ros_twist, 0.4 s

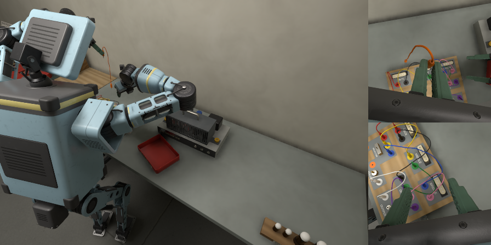R 401 -138 230, 33 47 -82, 82 -58 -1, 60. L 497 2 414, 35 -34 -87, -70 -71 0, 9. Base. Camera -402 -672 864, 70 16 -70, 22 -98 -1

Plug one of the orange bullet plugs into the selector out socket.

right_twist: {linear: {x: 0.000, y: 0.000, z: 0.000}, angular: {x: 0.00, y: 0.00, z: 0.00}}
right_gripper: {position: 0.060}
left_twist: {linear: {x: 0.000, y: 0.000, z: 0.000}, angular: {x: 0.00, y: 0.00, z: 0.00}}
left_gripper: {position: 0.000}
cmd_vel: {linear: {x: -0.174, y: 0.091}, angular: {z: -0.005}}
